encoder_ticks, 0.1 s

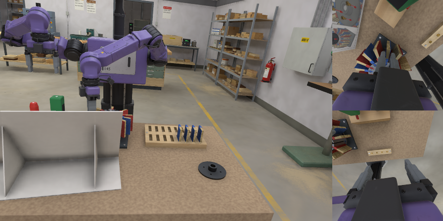R joints 147 80 58 125 -20 -132 94, 370 -318 289, 0 0 -100, 0 -100 0, 94. L joints 120 -14 49 66 -17 -78 9, 503 -101 145, 0 0 -100, -94 -34 0, 15. Torso joints 781. Base. Camera 1401 20 515, -91 21 -36, 18 98 10
3726,2956,2706,3471,1823,546,3113,94,3418,1887,2605,2803,1860,1160,2150,15,781,0,0,2048

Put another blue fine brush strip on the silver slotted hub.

3725,2955,2706,3471,1823,547,3113,94,3463,1918,2612,2831,1888,1134,2168,15,781,0,0,2048
